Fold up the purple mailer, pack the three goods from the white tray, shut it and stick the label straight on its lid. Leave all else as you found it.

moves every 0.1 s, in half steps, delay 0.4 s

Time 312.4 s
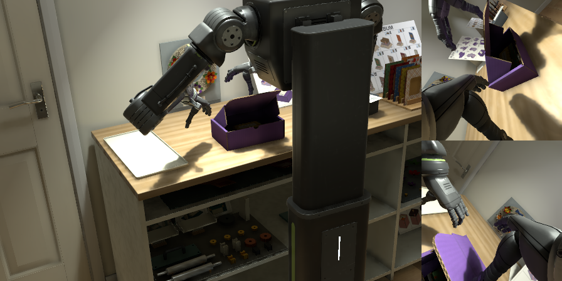C523 R517637678480596520431472567080t512482599i517598599m503597601r490598597l476595581e614628653 L476660673490598516436506423081t514519599i517403599m503402601r489402597l475396571e449615581

R509570480487500487500 L586538544489508485500l501503503
R505570484483500483500 L582540528493506490500l501503504
R503564488483500483500t501498499 L567536513496504496500l501503503
R502554492485500483500 L552532501l501502502
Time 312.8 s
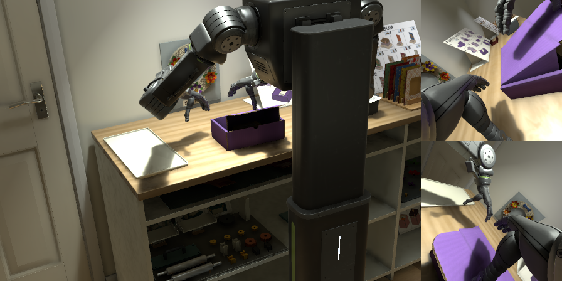C523 R519649672484597516430478568080t513482599i517598599m503597601r490598597l476595581e616630649 L480663693513599495434505425081t513519599i517403599m503402601r489402597l475396571e459615607

R502544494487500487500t500499499 L542528492l500503503
R502534494489500491500t500499500 L533524486l500504503
R502520496494500494500t501499500 L523516487l500504503
hold
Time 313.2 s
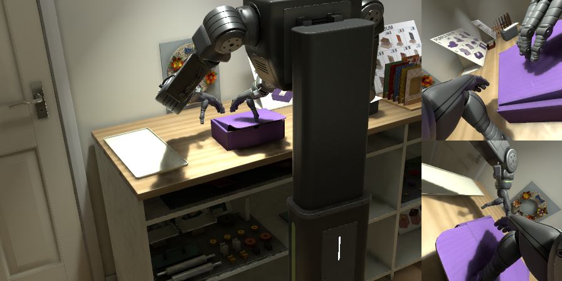C523 R520661670493600506429491569080t514481599i517598599m503597601r490598597l476595581e614631647 L493670697519598489432505427081t512519599i517403599m503402601r489402597l476400576e467617614

Rt500499500
Rt499500500 Ll500500501
hold
Rt498501500
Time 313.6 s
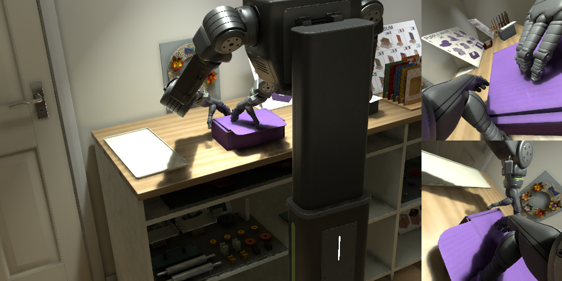C523 R520666669499600500428499570080t514481599i517598599m503598601r490598597l476595581e612631647 L498674696519598489432505427081t512519599i517403599m503402601r489402597l476405580e469619612

R502504498502500502500
R504510494508500508500e514500495
R506514492513500513500
R507514490517500517500t499501500
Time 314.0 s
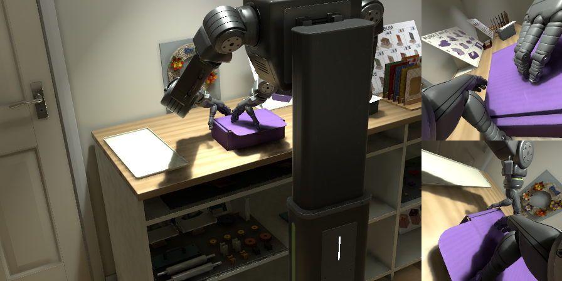C523 R520666669499600500428499570080t514480599i517598599m503598601r490598597l476595581e612631647 L498674696519598489432505427081t512519599i517403599m503402601r489402597l476405580e469619612

R507516490521500521500
R508518492523500525500
R508522494525500525500
R508522496525500525500
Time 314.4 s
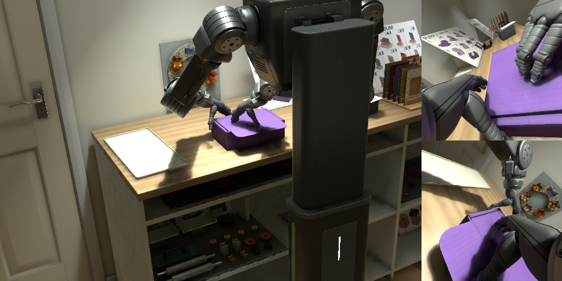C523 R520668668495600505429492570080t513481599i517598599m503598601r490598597l476595581e616632645 L498674696519598489432505427081t512519599i517403599m503402601r489402597l476405581e469619612

R508526496525500527500
R510526493528500529500t501500500
R511526489526498529500
R511524487523498525500t502500500
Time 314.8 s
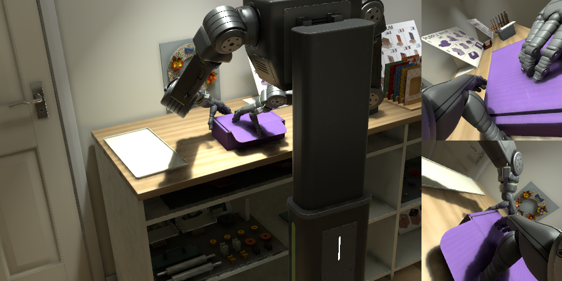C523 R521670668482597518431474567080t512482598i517598599m504598601r490598597l476595581e621633639 L498674695519598489432505427081t512519599i517403599m503402601r489402597l476405581e469619612

R507518488517498517500
hold
Rt501500501
Ri501498501m500497501
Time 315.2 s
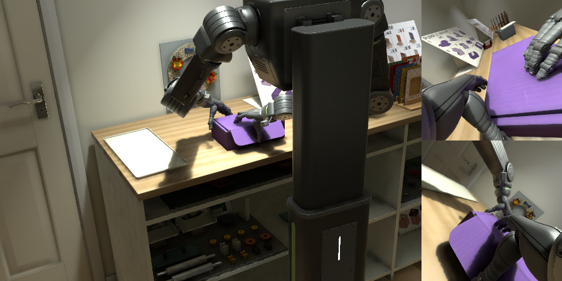C523 R522673667467589532436454562080t513481598i517598599m504598601r490598597l476595581e626635629 L498674696519598489432505427081t512519599i517403599m503402601r489402597l476405581e469619612

R502502498m500496501
hold
Rt499502501i501497501
R500502500i500497501m501495501
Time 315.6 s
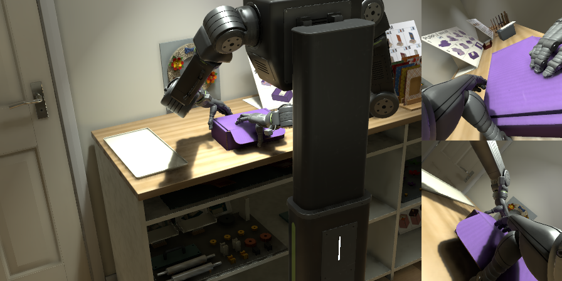C523 R522675666462585536439448559080t515480599i517599599m503600600r490598597l476595581e626635626 L498674696519598489432505427081t512519599i517403599m503402601r489402597l476405581e469619613

R500500500502500502500t499503500
R500492504506500506500t498503500m501495501
R500482508511502509500t498503501i500497502
R497474514513502511500i500499500m500498500r500498501l500499501
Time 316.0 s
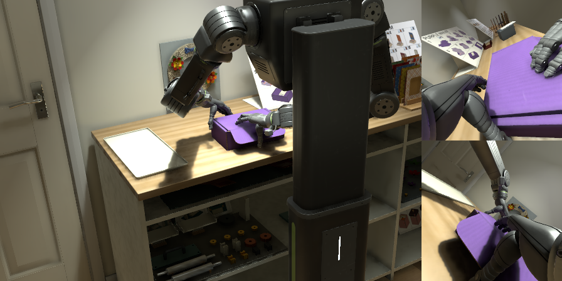C523 R522675666462585536439447559080t515480599i518598599m503600600r490598597l476595581e627635625 L498674696519598489432505427081t512519599i517403599m503402601r489402597l476405581e469619612

R495468516511500511500t500500501i500501500m500502500r499500500l500501500
R493464522509500510500t497501501r500501500e499498516
R491460526r500501500 Li503501501
R489458529504500504500t495503501
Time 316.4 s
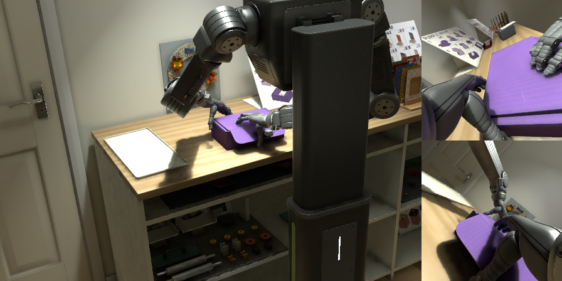C523 R522673667459582540441443557080t515481599i518596600m504595601r490598597l476595581e627635624 L498674696519598489432505427081t512519599i517403599m503402601r489402597l476405581e469619613

R489456527t495504501 Li504503502
R491456524502500500500t495504501 Li505503502
R491456524500500498500 Li505504502
R489464529498500496500t496503501 Li506504502
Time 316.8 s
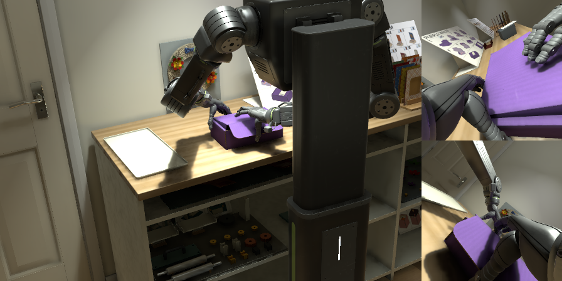C523 R521667670456579543444438555080t515479598i518597600m504597601r489598598l477594581e627635626 L498674696519598489433505426081t513519599i514401598m503402601r489402597l476405581e469619613

R486474531494498494500 Li506504502
R484490535489500489500 Li506503502
R482500535485500483500 Li506503502
R487504525487500485500 Li506503502
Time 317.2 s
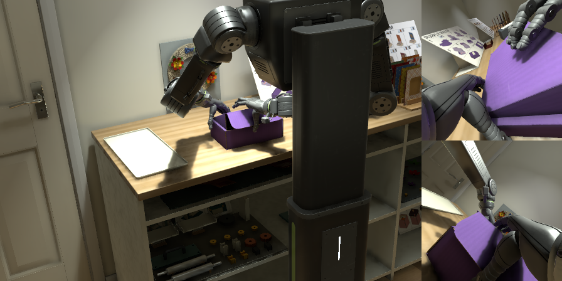C523 R519660674456579543444438555080t513481599i518597600m504597601r489598598l477594581e626634632 L498674696519598489433505426081t513519599i515402599m503402601r489402597l476405581e469619613

R493502512t499502501
hold
Rt500502501
hold
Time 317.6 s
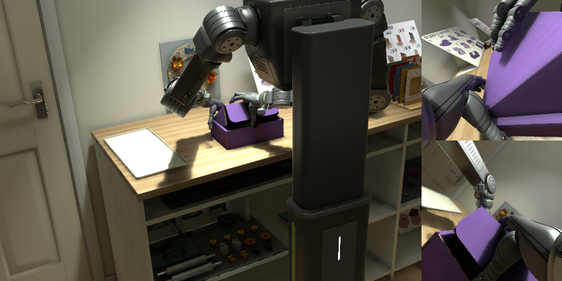C523 R517659680462584538440446559080t511482599i518597600m504597601r489598598l477594581e622632640 L498674696519598489433505426081t512519599i518403600m503402601r489402597l476405581e469619612

Li503502501
Rt501502501
hold
Ri500488505m500486504r500486504l500493505 Li502502500
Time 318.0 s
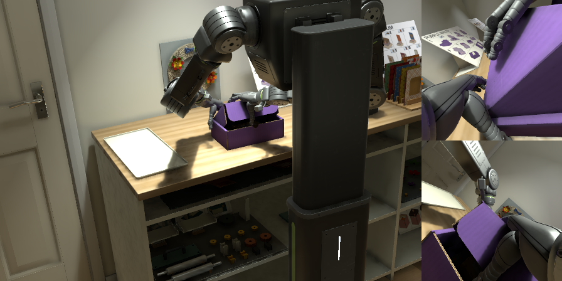C523 R516659681464586536438449560080t511481599i518597600m504597601r489598598l477594581e622632641 L498674696519598489433505426081t512519599i519403600m503402601r489402597l476405581e469619612

Ri500483505m499483503r500483505l499490507
Ri501483505m499485503r498482504l499490506
Ri501482503m499489503r498482502l500491505 Li502501501
Ri502483502m499490503r499484501 Li501500501
Ri502482501m500489502r500485500
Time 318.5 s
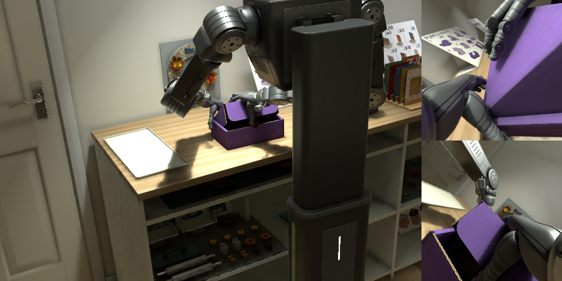C523 R516659681464586536438449560080t512481599i518587604m504587604r489587601l476589585e622632641 L498674696519598489433505426081t512519599i519404600m503402601r489402597l476405581e469619612

R500502498t499502501i502482501m500488501r501486500
Ri501482500m500487500r501486499
Ri500482499m500487499r501486498 Li500501500
Ri499482498m500486498r501485497
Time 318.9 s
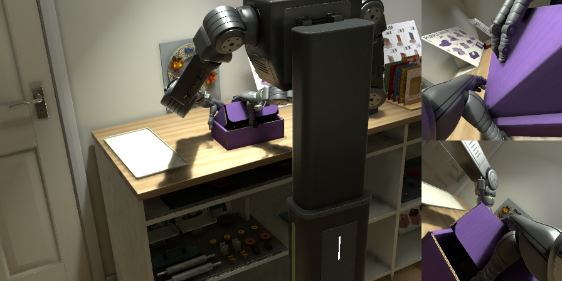C523 R516659681464586536439449560080t513481599i520577606m502574607r488569603l476580590e622632641 L498674696519598489432505427081t512519599i519403600m503402601r489402597l476405581e469619612

Li498499499
hold
Rm501489498r501495500
Rt498504501m502489499r501494500
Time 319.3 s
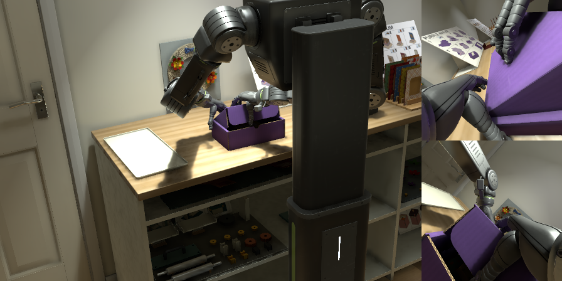C523 R516659681463586536439448560070t514481599i521565606m502562607r489556603l476580590e621632641 L498674696519598489432505427081t512519599i519404600m503402601r489402597l476405581e469619612

Ri498494500r502494500
Rm501491498r501494499
Rt496503501r501496498
R502502496496498498500i499496500m500491497r500497497
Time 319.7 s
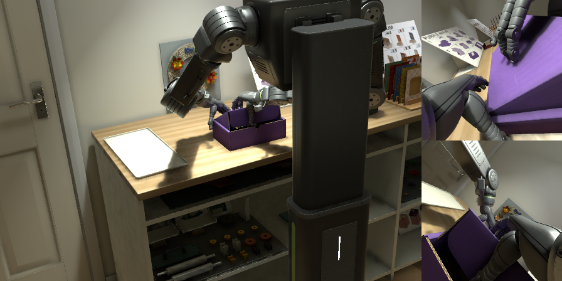C523 R516659681464586536439449560064t514481599i520559605m503556607r489550603l476580590e621632641 L498674696519598489432505427081t512519599i518403599m503402601r489402597l476405581e469619612

R504504492492494492500
R505508490485492485500
R507510488479494479500i499495499r499503501e494480546
R507512486475496473500i499493499r498504502
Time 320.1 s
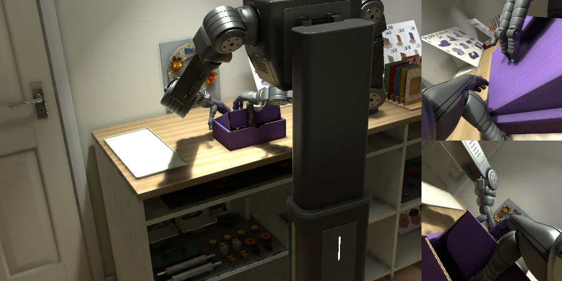C523 R516659681464586536439449560062t514482599i519557606m504556608r490549602l476580590e622632641 L498674696519598489432505427081t512519599i518403599m503402601r489402597l476405581e469619612

R507516482472498471500m501487496r498505502
R507516482474498471500r499501500
R505518482477498475500i499494499m500492497r501499499
R505520486481498477500r501498499
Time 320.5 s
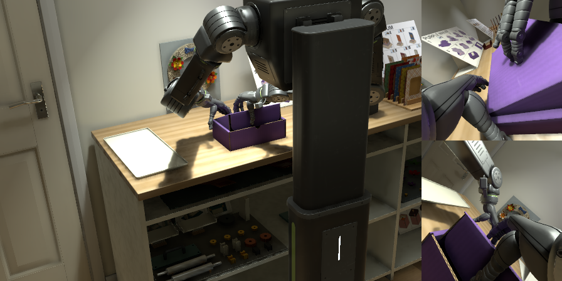C523 R517660679471592526433461563062t513482599i518557607m503557608r489551602l476580590e621630647 L498674696519598489432505427081t512519599i518403599m503402601r489402597l476405581e469619612

R503520488485498485500m500498499
R503522490489500489500r500499500
R504520494i500496499
R502516496498500496500i500494499
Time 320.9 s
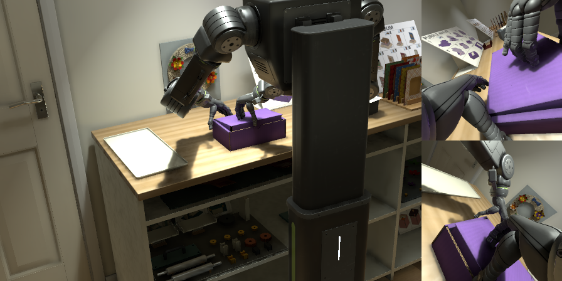C523 R518664676486598513428481566052t510484600i517549606m503548605r489552602l476580590e618628651 L498674696519598489432505427081t512519599i518403599m503402601r489402597l476405581e469619612

Ri499493498
hold
hold
R504506498
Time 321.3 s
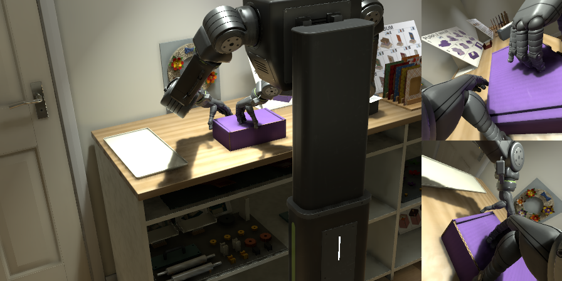C523 R519667675490599509427487567050t510484600i517548605m504547605r489551602l476580590e616628651 L498674696519598489432505427081t512519599i518403599m503402601r489402597l476405581e469619612

hold
hold
hold
Re497514476
Re491526452
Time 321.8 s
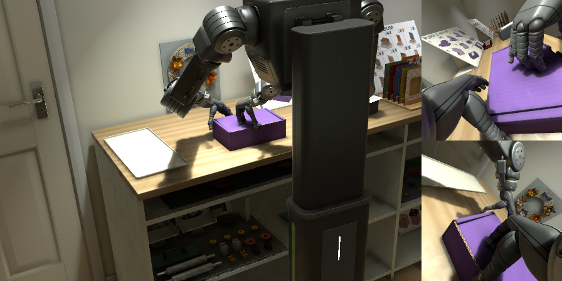C523 R518667675490599509427487567050t510484600i515547605m504547605r489551602l476580590e616628651 L498674696519598489432505427081t512519599i518403599m503402601r489402597l476405581e469619612

Re486534433
R506494498t502503502i502515500m500515500r500511500l501496502e487528441 L498490498502498502500t500495503i500504503m500505503r500505503l500508505
R510468499t502508504l501490502e492514468 L490478501504492504500
R518446505t502509504m500512501l501489501 L478458495506492508500i500506503m500505503r500505503l500506504
R532440508502502502500t501511503l500489500 L467434484507500514500t500497501i500507503m500505502r500505503
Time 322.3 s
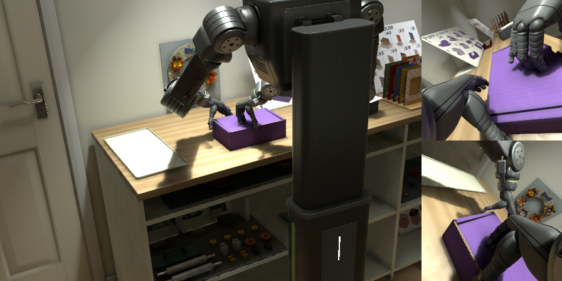C523 R519667675490599508426487567049t510484600i515546605m504547605r489551602l476580590e615632645 L498674696519598489432505427081t512519599i518403599m503402601r489402597l476405581e469619612

R557450513506504504500t501509501l500496500 L464418472505508520500t500495502i500505502m500505502r500505502
R587460515510506507500l500496500 L472412467503516524500
R617464518515508511500t500508500 L490412462501520526500e447460491
R643470523519510513500t500511500 L514414455499524528500t500493501i500503501m500502500e446448499
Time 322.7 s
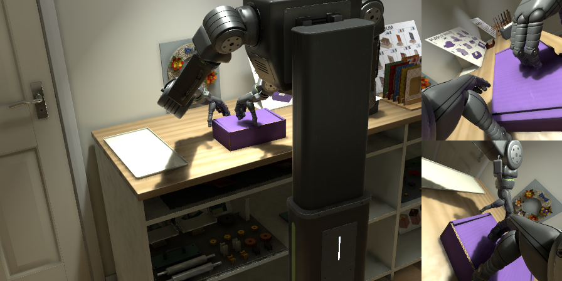C523 R521660676491599509427487567055t512493604i517561605m504561605r489561602l477567592e616633642 L495668695515599493434504425081t512514602i518409603m503408604r489408601l476412586e465619609

R662476526523512515500t500512500 L524428455499522524500t500501500i500499500m500500499l500499499e452448505
R670480527525514515500t500512500 L520456467499516516500t500495502i500503501m500502500l501500500e470464506
R670484525525512517500t500504500i500498500m500499499 Lt500503500i500499500m500499500l500501501
R661488524523510515500t501515498i500491499m500495499 Ll500502501
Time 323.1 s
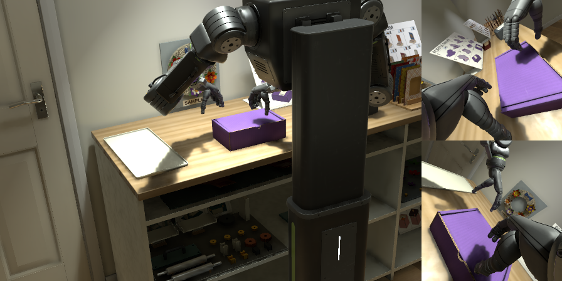C523 R539654679485598516431478569045t513504605i517561605m504561606r489562602l477564592e634628639 L491653689499600494427495432081t512509603i518412604m503412605r489411602l476413586e455612606

R651494522521508513500t500504500i500500501m499500500 Ll500501500
R643498521521508513500t500511498i500497499m500499499 Ll500499500
R639500521521508513500t499497500i500505500m500503500
R641502521521510511500i500503500
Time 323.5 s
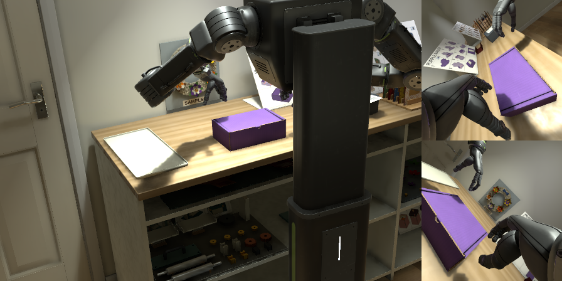C523 R567651685478592531439462570031t513515604i517559605m504560605r489562602l477563592e662610629 L494648685492599494423490438081t512509604i518412605m503412605r489411602l476413586e451608607

R643504521519510511500t499495501
R645506520519512509500t500498501
R645506520519512511500
R645508520519512511500e445546413
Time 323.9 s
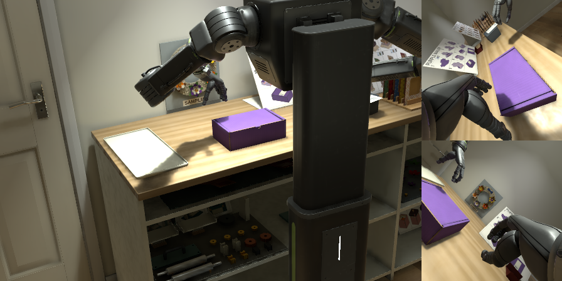C523 R590650689471586542446449567028t513519604i517560605m503561605r489562602l477563592e671599612 L494648685492599494423490438081t512510603i518412605m503412605r489411602l476412586e451608607

R643508521519512511500
R643508519519512511500
R641508519519512513500
R641506521519512513500
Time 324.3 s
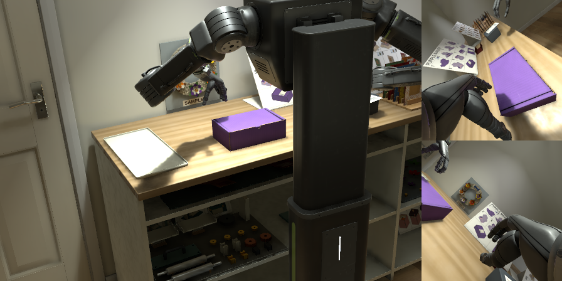C523 R615650694468579553453439564031t513517605i517561605m503561605r489562602l477563592e666603593 L494648685492599494423490438081t512510603i518412605m503412605r489411602l476413586e451608607

R639508523517512513500
R639508523517512513500
R619506518515510511500
R577504510510508507500
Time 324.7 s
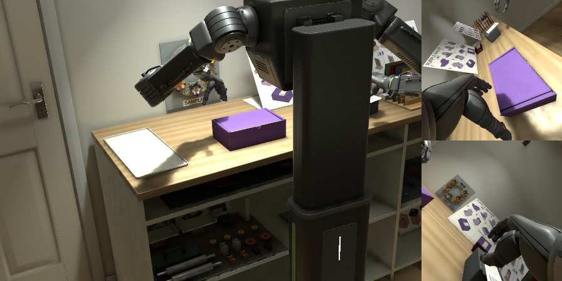C523 R639651698466570563462429559031t513517605i517561605m503561605r489562602l477563592e659611590 L494648685492599494423490438081t512510603i518412605m503412605r489411602l476413586e451608607

hold
hold
hold
hold
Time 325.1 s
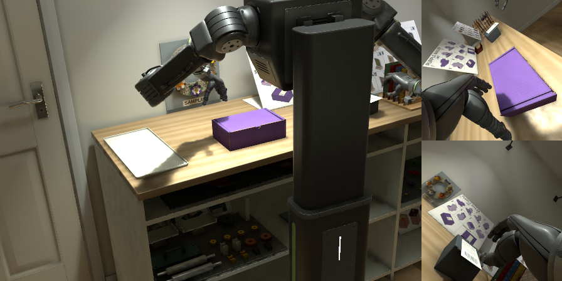C523 R659652702465562570470422554031t513517605i517561605m503561605r489562602l477563592e658614597 L494648686492599494423490438081t512510603i518412605m503412605r489411602l476413586e451608607

hold
hold
hold
R498498498
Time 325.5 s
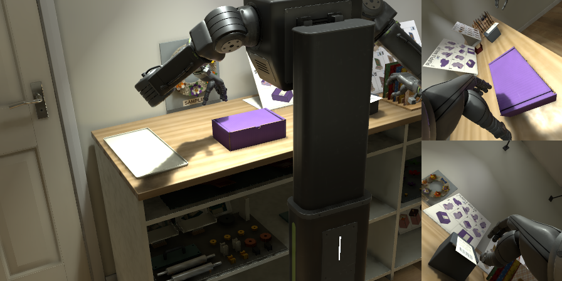C523 R660652702466561571471421554031t513517605i517561605m503561605r489562602l477563592e658615597 L494648685492599494423490438081t512510603i518412605m503412605r489411602l476413586e451608607

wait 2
R493528512506500504500
R487558525513500509500
R484574537517500511500
R482572539515500511500
R480554537510502507500
R478538535506502506500
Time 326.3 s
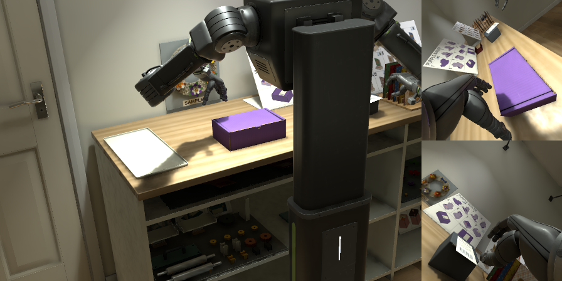C523 R660654703465560572472420553031t513517605i517561605m503561605r489562602l477563592e655618601 L494648685492599494423490438081t512510603i518412605m503412605r489411602l476413586e451608607

R478522533
R480510531502500500500
R480506531
R482502531
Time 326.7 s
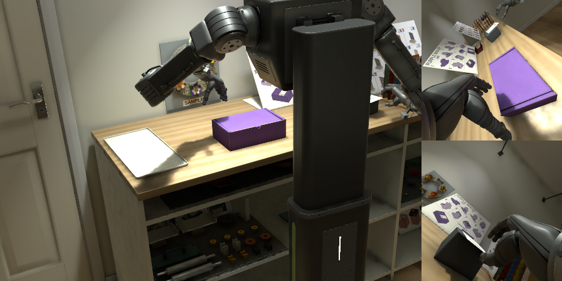C523 R657666711462551577478414546031t513517605i517561605m503561605r489562602l477563592e648625615 L494648686492599494423490438081t512510603i518412605m503412605r489411602l476413586e451608607

R480500529
R479498525
R485498517
hold
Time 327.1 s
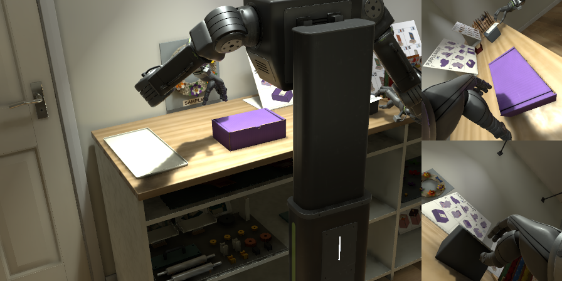C523 R653668716462550578478413545031t513517605i517561605m503561605r489562602l477563592e646626621 L494648685492599494423490438081t512510603i518412605m503412605r489411602l476413586e451608607

hold
hold
Rt500504500i500498500m500498500r500497500l500497500
Rt500506500i500495500m500496500r500495500l500495500
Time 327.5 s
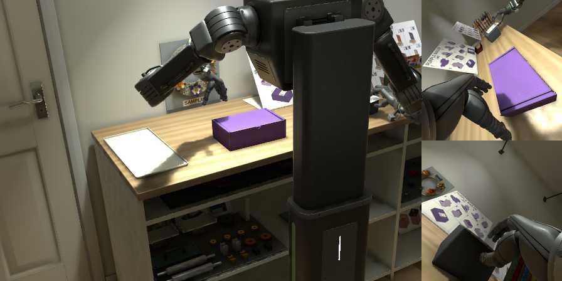C523 R650668721462550578478413545031t513517605i517561605m503561605r489562602l477563592e645627624 L494648685492599494423490438081t512510603i518412605m503412605r489411602l476413586e451608607

Rm500496500r500495500l500495500
Rt500505500i500495500m500496500r500495500l500495500
Rt500504500i500495500m500496500r500495500l500495500
Rt500504500i500495500m500496500r500495500l500495500
Rt500505500i500495500m500496500r500495500l500495500
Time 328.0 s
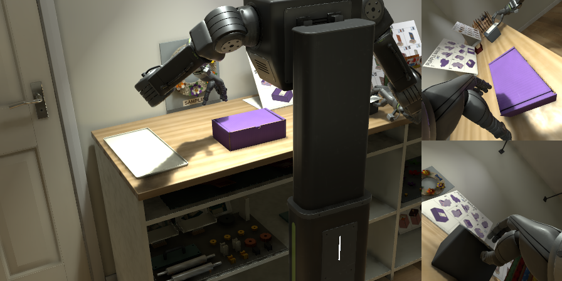C523 R650668721462550578478413545023t513522605i517557605m503558605r489557602l477559592e645627624 L494648685492599494423490438081t512510603i518412605m503412605r489411602l476413586e451608607

Rt500505500i500495500m500496500r500495500l500495500
Rt500505500i500495500m500496500r500495500l500495500
Rt500505500i500495500m500496500r500495500l500495500
Rt500505500i500495500m500496500r500494500l500495500
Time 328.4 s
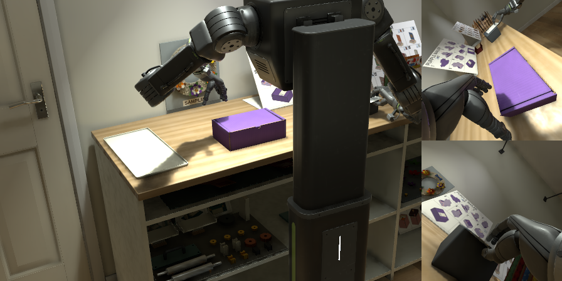C523 R650668721462550578478413545013t513527605i517551605m503553605r489552602l477553592e645627624 L494648685492599494423490438081t512510603i518412605m503412605r489411602l476413586e451608607

Rt500506500i500498500m500496500l500495500
Rt500500499i500500499m500495500r500499500
Rm500495500
Rt501508497i500494498m500500499r501497499l501498500
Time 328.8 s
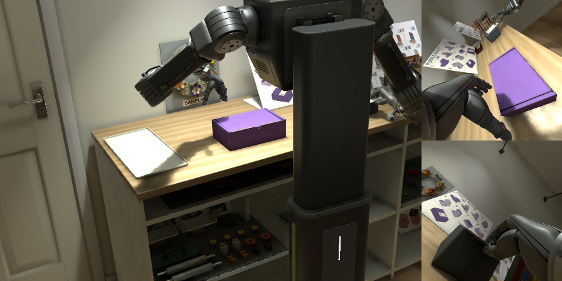C523 R650668721462550578478413545003t513532605i518547606m503549605r489546603l476547592e645627624 L494648685492599494423490438081t512510603i518412605m503412605r489411602l476413586e451608607

Rt501514496i500492498m500499499
Rt501515496i499492498m500498498r500497499
Ri499491497m500496498r500496498l500499500
Rt501512496i499490497r501494497
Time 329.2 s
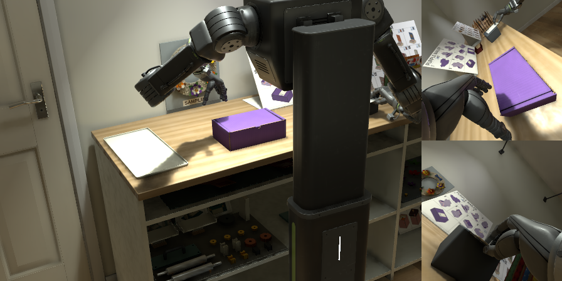C523 R650668721462550578478413545002t513532605i518546605m503546606r489545603l476543592e645627624 L494648685492599494423490438081t512510603i518412605m503412605r489411602l476413586e451608607

Rt501513495i499489496e510492501
Re526482503
Re538472506
Re543466510
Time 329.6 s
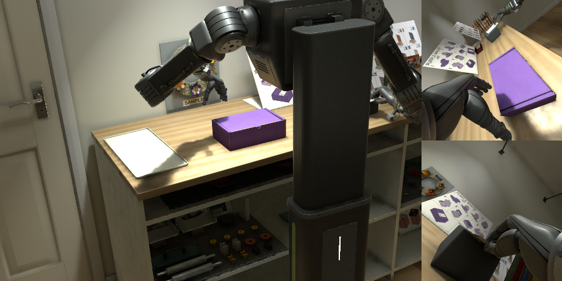C523 R650668721462550578478413544000t513536604i518546606m503547605r489545603l477542592e645626624 L494648685492599494423490438081t512510603i518412605m503412605r489411602l476413586e451608607

Re541464514
Re539464518
Re535464522
Re531464526
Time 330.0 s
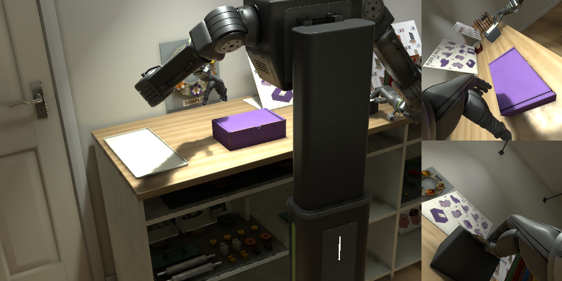C523 R650668721461549578478413544000t512536604i517545606m503546605r489545603l477542592e650623625 L494648685492599494423490438081t512510603i518412605m503412605r489411602l476413586e451608607

Re528464529
Re526464533
R502496498t502513496r501496498e525464527
R504482496e529462511
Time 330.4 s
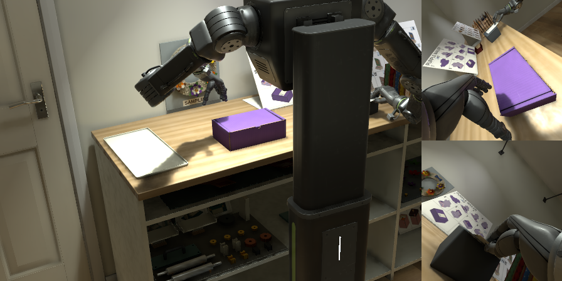C523 R650668721461549578478413544000t512536604i517545606m503546605r489545603l477542592e656616628 L494648685492599494423490438081t512510603i518412605m503412605r489411602l476413586e451608607

R506464494
R507442488500500502500
R509426478504500504500t502512495i500490496m500499500
R508416468508500506500r500499500
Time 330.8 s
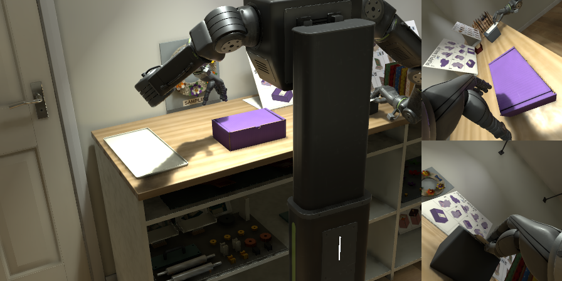C523 R650667721462550578478413544000t513535605i517545606m503546605r490545603l477542592e661610632 L494648685492599494423490438081t512510603i518412605m503412605r489411602l476413586e451608607

R507416452513500509500
R508426429517498511500
R500442416517500511500e527456446
R482458417515502509500e514482429
